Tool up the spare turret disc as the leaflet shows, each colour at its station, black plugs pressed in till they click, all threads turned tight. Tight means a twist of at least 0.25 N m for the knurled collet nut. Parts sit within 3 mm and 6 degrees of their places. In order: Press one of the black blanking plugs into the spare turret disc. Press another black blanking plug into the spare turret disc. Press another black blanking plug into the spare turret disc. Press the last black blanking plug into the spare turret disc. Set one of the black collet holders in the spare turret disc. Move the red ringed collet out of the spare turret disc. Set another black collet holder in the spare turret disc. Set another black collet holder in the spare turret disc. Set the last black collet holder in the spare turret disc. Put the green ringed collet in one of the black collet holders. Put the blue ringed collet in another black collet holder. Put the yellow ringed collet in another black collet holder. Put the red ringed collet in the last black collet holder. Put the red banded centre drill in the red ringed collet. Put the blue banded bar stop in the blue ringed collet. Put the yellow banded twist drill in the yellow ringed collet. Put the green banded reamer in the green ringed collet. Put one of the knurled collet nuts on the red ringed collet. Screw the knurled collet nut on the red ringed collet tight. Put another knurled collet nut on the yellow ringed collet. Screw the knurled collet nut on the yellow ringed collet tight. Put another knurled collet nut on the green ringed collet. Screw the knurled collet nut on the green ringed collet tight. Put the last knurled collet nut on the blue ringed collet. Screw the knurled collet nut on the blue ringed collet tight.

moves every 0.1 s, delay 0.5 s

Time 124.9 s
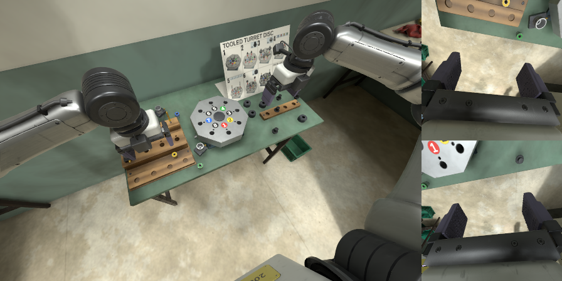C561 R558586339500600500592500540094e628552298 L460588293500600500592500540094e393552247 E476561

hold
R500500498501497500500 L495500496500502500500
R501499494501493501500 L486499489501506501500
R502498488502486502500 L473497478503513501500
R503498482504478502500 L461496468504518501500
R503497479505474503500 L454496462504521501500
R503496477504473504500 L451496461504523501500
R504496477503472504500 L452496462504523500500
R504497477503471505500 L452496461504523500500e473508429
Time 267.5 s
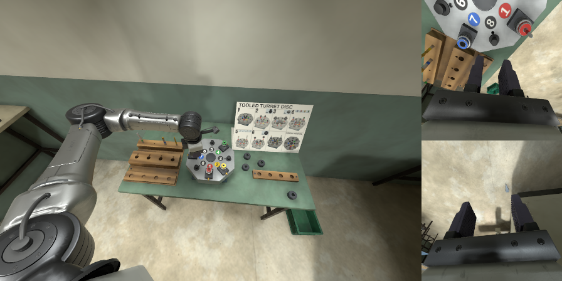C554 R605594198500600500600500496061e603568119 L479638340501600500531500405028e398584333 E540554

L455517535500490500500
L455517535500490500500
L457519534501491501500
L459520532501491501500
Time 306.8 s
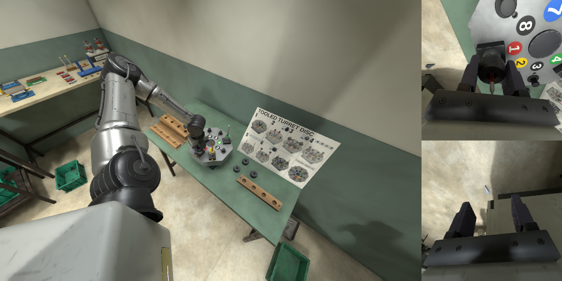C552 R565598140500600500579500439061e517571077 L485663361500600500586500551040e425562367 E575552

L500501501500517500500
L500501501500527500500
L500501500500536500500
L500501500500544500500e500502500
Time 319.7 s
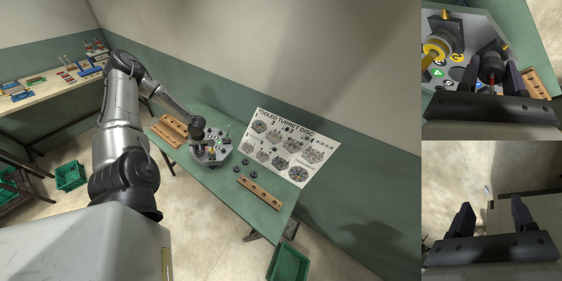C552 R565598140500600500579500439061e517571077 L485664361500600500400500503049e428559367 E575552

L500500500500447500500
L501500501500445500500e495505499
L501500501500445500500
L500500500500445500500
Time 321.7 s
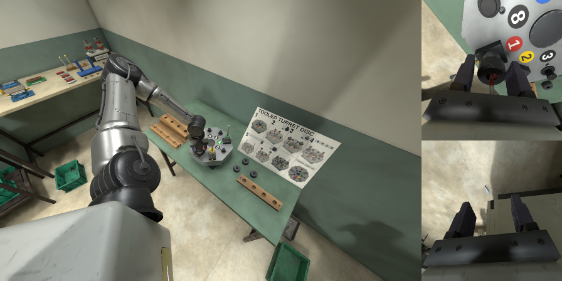C551 R564597142500600500580500439061e516570078 L483663363500600500591500541053e423561368 E575552

hold
L500500500500500500460
L500500500500500500490
L500500500500500500490
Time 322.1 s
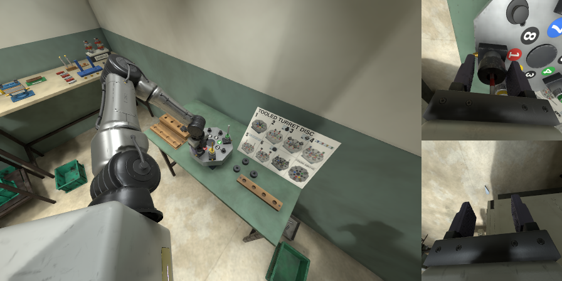C551 R564597142500600500580500439061e516570078 L483663363500600500570500571053e423562368 E575552

L500500500500500500490
hold
hold
L500500500500509500500
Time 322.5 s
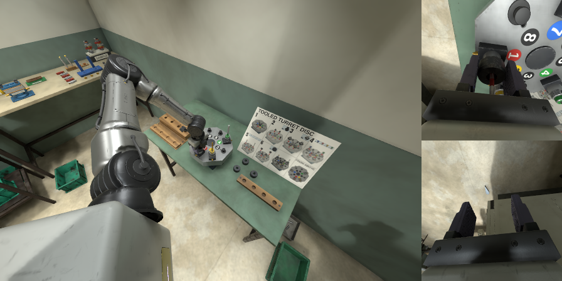C551 R564597142500600500580500439061e516570078 L483663363500600500569500572041e423562368 E575552

L500500500500519500500
L500500500500529500500
L500500500500538500500
L500500500500546500500
L500500500500552500500
L501500500500555500500
L501500500500556500500e499502500
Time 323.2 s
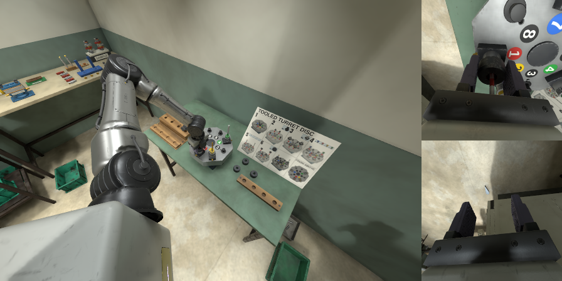C551 R564597142500600500580500439061e516570078 L483663363500600500582500558041e423561368 E575552

L501500500500555500500
L501500500500555500500
L501500500500556500500
L501500500500556500500
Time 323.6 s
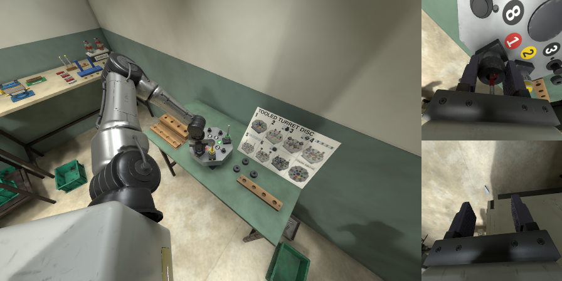C551 R564597142500600500580500439061e516570078 L483663363500600500599500490041e424560368 E575552

L501500499500555500500
L501500499500555500500
L501500499500556500500
L501500499500556500500
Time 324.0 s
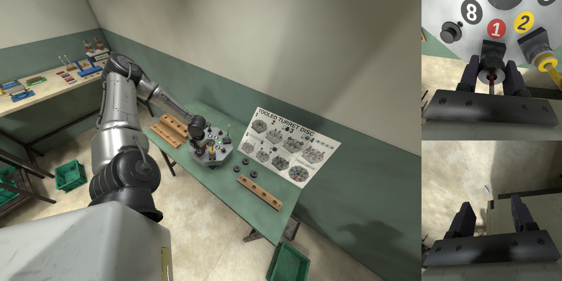C551 R564597142500600500580500439061e516570078 L483663363500600500560500420041e424560368 E575552

L501500499500555500500
L501500499500555500500e499501500
L500500499500554500500
L500500499500550500500
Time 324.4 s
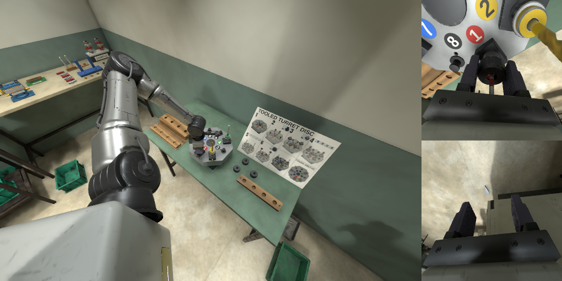C551 R564597142500600500580500439061e516570078 L483663363500600500481500402041e425559368 E575552

L500500499500540500500
L500500499500529500512
L500500499500518500500
hold
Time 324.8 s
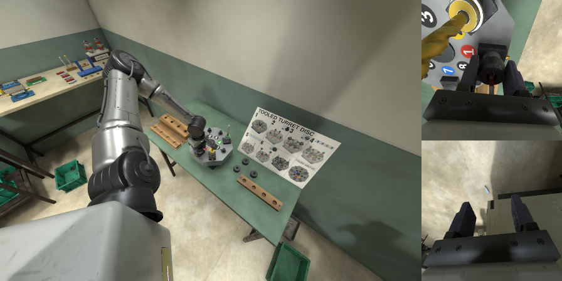C551 R564597142500600500580500439061e516570078 L483663363500600500415500448041e426559368 E575552

L500500500500494500500
L500500500500482500500
L500500500500469500500
L500500500500460500500
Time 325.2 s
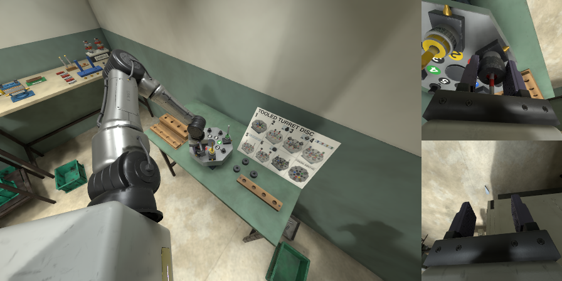C552 R565598140500600500579500439061e517571077 L485664361500600500400500500042e428559367 E575552

L500500500500452500500
L501500500500447500500
L501500500500445500500
L500500501500445500500
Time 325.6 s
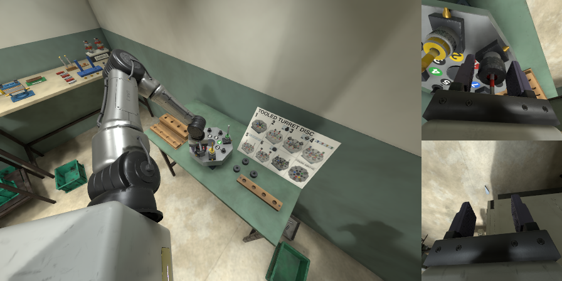C551 R564597142500600500580500439061e516570078 L483663362500600500401500484053e426558368 E575552

L500500501500445500500e496505499
L500500500500445500500
L500500500500445500500
L500500500500444500500
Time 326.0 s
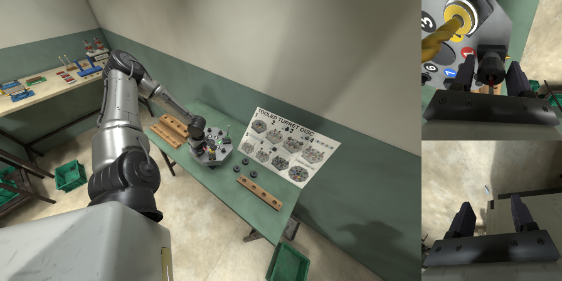C551 R564597142500600500580500439061e516570078 L483663362500600500437500422053e426559368 E575552

L500500501500444500500
L499500500500445500500
L499500500500445500500
L500500500500445500500
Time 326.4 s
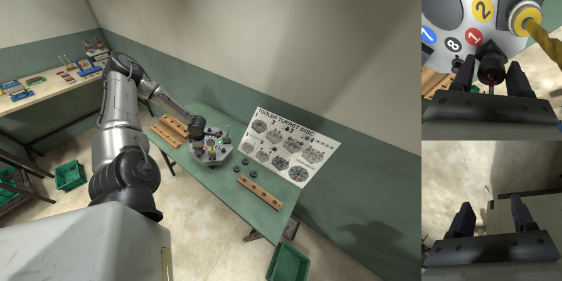C551 R564596142500600500580500439061e516570078 L483663362500600500515500401053e425560368 E575552

L500500500500445500500
L500500500500445500500
L500500500500447500500e495504499
L499500500500452500500
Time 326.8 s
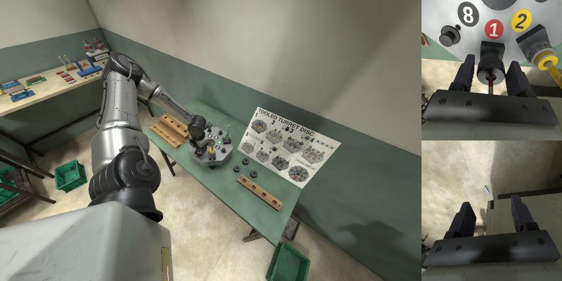C551 R564596142500600500580500439061e516570079 L483663363500600500583500445053e424560368 E575552

L500500500500462499500
L500500500500472500460
L500499500500483500460
L500500500500493500460
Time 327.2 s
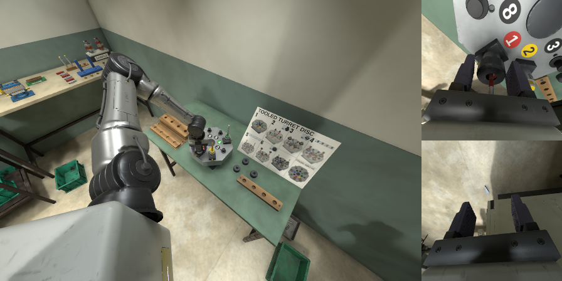C551 R564596142500600500580500439061e516570079 L483663363500600500597500524053e423561368 E575552

L500500500500506500500
L500500500500518500500
L500500500500529500460
L500500500500538500490
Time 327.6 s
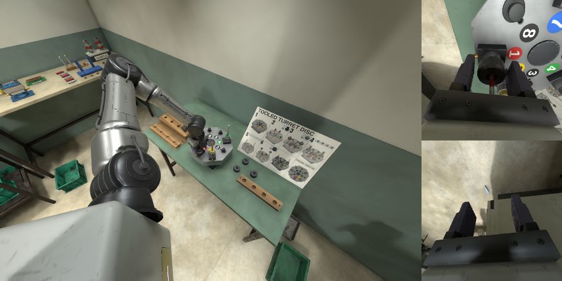C551 R564596142500600500580500439061e516570079 L483663363500600500572500569053e423561368 E575552

L501500500500547500490
L501500500500553500490
L501500500500555500500
L501500500500556500500
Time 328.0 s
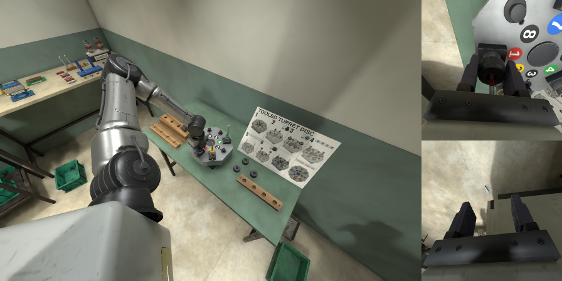C551 R564596142500600500580500439061e516570079 L483663363500600500582500558040e423561368 E575552

L501500500500556500500e499501500
L501500500500555500500
L501500500500555500500
L501500500500556500500
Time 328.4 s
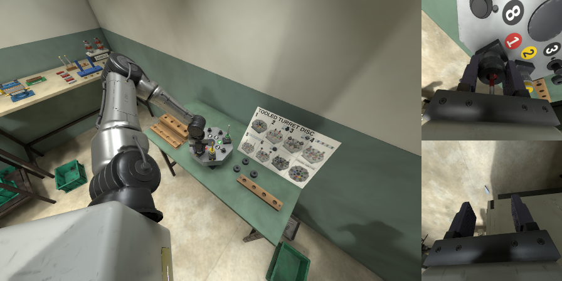C551 R564596142500600500580500439061e516570079 L483663363500600500599500489040e424560368 E575552

L501500499500556500500
L501500499500556500500
L501500499500556500500
L501500499500555500500
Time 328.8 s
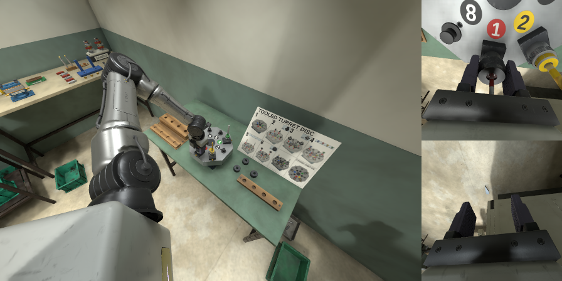C551 R564596142500600500580500439061e516570079 L483663363500600500559500419040e424560368 E575552

L501500499500549500500
L501500499500541500500e498502500
L501500499500531500500
L501500499500523500500
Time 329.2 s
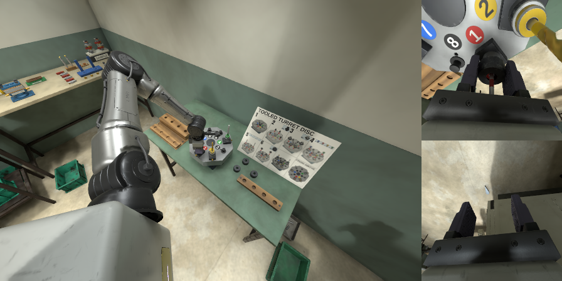C551 R564596142500600500580500439061e516570078 L483663363500600500479500402040e426559368 E575552

L501500499500518500500
L501500499500515500500
L501500499500514500500
L501500499500514500500
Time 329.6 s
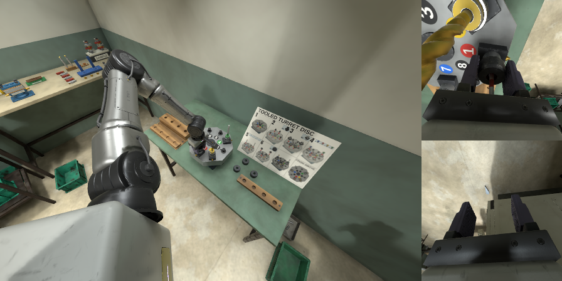C551 R564596142500600500580500439061e516570078 L483663363500600500422500437040e425559368 E575552

L501500499500514500500
L501500499500514500500
L500500499500513500500
L500500499500511500500
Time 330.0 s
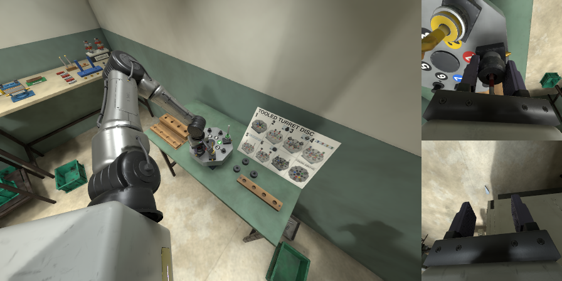C551 R564597142500600500580500439061e516570078 L483663363500600500409500459040e426559368 E575552

L501500499500507500500
hold
L501500499500503500500
hold
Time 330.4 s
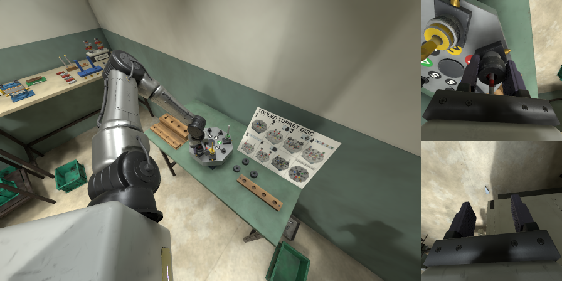C551 R564597142500600500580500439061e516570078 L483663363500600500402500478040e426559368 E575552

L500500499500502500513
hold
hold
hold
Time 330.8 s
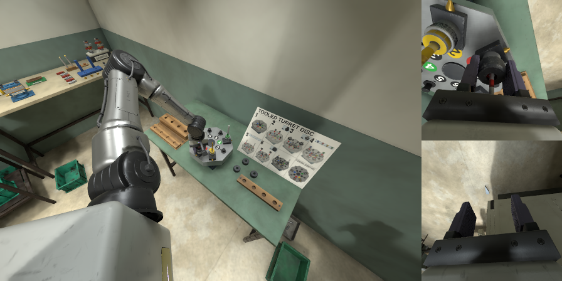C551 R564597142500600500580500439061e516570078 L483663363500600500401500484040e426559368 E575552

hold
L500500500500501500500
L500499500
L500492500500499500500
L500483501500498500504
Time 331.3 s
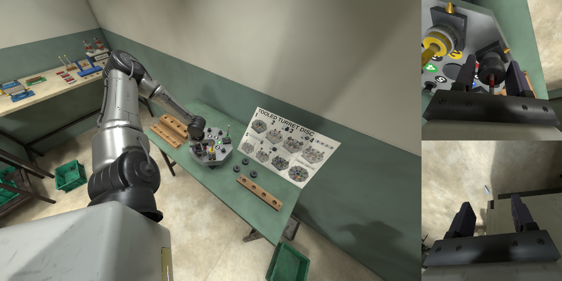C551 R564597142500600500580500439061e516570078 L483663362500600500401500485053e426559368 E575552

L500469501500498500500
L501457500501497500500
L507450499503493501500
L516451497505488502500
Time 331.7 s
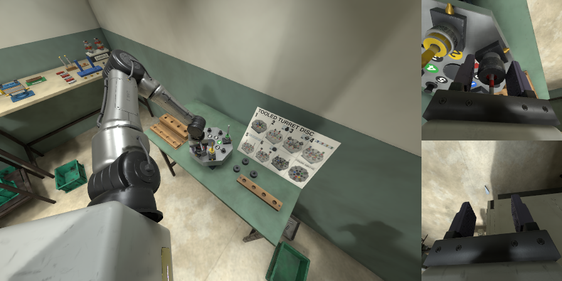C551 R564597142500600500580500439061e516570078 L483662362500600500401500486053e426558368 E575552

L529463493506482502500
L541477489508478503500
L550494486508476504500
L554506485508476505500
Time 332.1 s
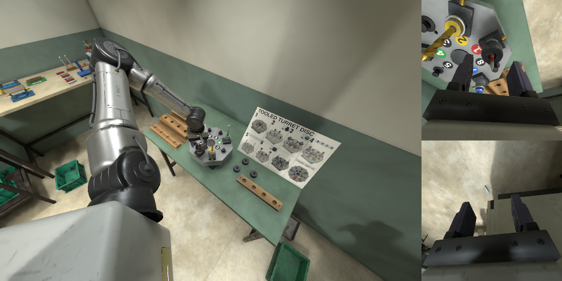C551 R564597142500600500580500439061e516570078 L484645362500600502402500479057e421547364 E575552

L554515485508476506500
L553518484508475506500e568587502
L553520484507475507500e572569492
L553520484507476508500e573547487
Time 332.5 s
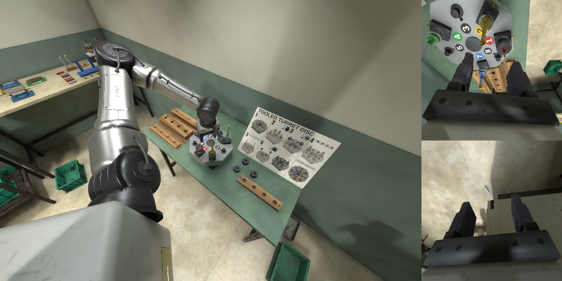C551 R564597142500600500580500439061e516570078 L500634358493599512413500451057e429559369 E575552

L551521483506477508500e571524485
L550522483505477508500e568510483
L548526484504477509500e565500481
L545531485503477509500e562498477
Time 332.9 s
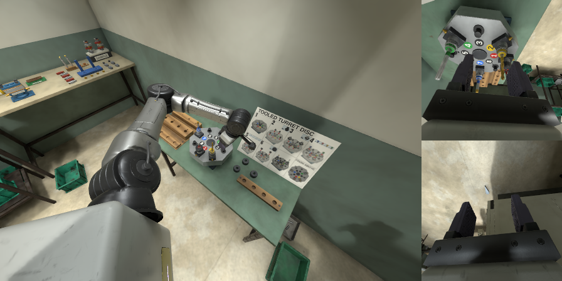C552 R565598140500600500579500439061e517571077 L525642350478596518436499423057e459596370 E575552

L539536487503477509500e555499474
L531541488502478508500e547507471
L521542491501481506500e533515473
L512542494500486505500
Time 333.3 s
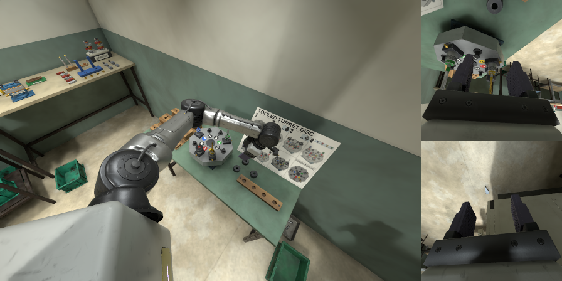C552 R565598140500600500579500439061e517571077 L547652343459590513467499406057e489602363 E575552

L505540498499491503500
L501536499499496501500
L500528500
L500518500
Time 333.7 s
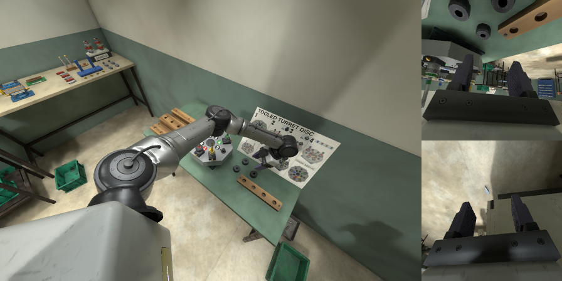C552 R565598140500600500579500439061e517571077 L561668338445584501499500400057e509605351 E575552

L500509500
L499503500500500500500
hold
L500500500
